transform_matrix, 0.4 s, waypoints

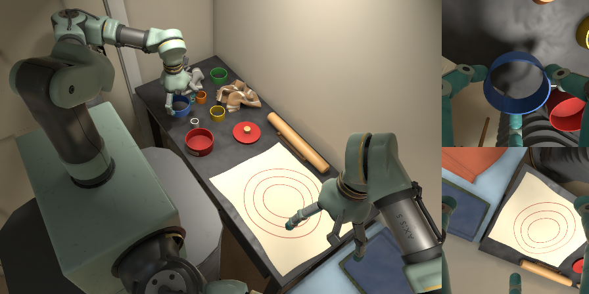R 387 -233 1092, 0 0 -100, 0 100 0, 142, tips 0 -82 147, 71 41 147, -71 41 147. L 358 402 923, 0 0 -100, 93 -38 0, 75, tips 0 47 146, 38 -22 146, -39 -22 146. Base. Camera 32 -342 1732, 34 50 -80, 84 -55 2
right matrix: -1.000 0.001 -0.003 0.387 0.001 1.000 0.000 -0.233 0.003 0.000 -1.000 1.092; gripper: 0.142; thumb: 0.000 -0.082 0.147; index: 0.071 0.041 0.147; middle: -0.071 0.041 0.147
left matrix: 0.377 0.926 -0.001 0.358 0.926 -0.377 0.004 0.402 0.004 -0.002 -1.000 0.923; gripper: 0.075; thumb: 0.000 0.047 0.146; index: 0.038 -0.022 0.146; middle: -0.039 -0.022 0.146
base: 0.000 0.000 0.000

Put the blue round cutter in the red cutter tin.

right matrix: -1.000 0.000 -0.003 0.387 0.000 1.000 0.001 -0.233 0.003 0.001 -1.000 1.092
left matrix: 0.377 0.926 -0.002 0.357 0.926 -0.377 0.003 0.302 0.001 -0.003 -1.000 0.926; gripper: 0.060; thumb: 0.000 0.040 0.145; index: 0.029 -0.017 0.144; middle: -0.028 -0.016 0.144
